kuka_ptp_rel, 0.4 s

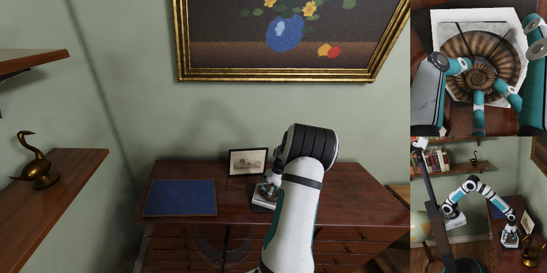R joints 41 38 98 0 44 -136, 479 -366 56, -1 0 -100, -9 100 0, 47, tips 0 -31 147, 90 -29 145, 19 26 147, -18 26 147, -89 -29 145. Torso joints 898. Base. Camera 27 157 813, 78 -26 -56, -31 -95 0

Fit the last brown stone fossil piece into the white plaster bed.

PTP_REL {A1 -0.11, A2 0.27, A3 -0.10, A4 -0.02, A5 -0.15, A6 0.13}
GRIP(49.3)
SET_thumb({thumb_x 0.0, thumb_y -11.9, thumb_z 4.1})
SET_index({index_x 1.0, index_y 0.1, index_z -0.1})
SET_middle({middle_x 7.4, middle_y 9.4, middle_z 3.7})
SET_ring({ring_x -7.9, ring_y 9.2, ring_z 3.7})
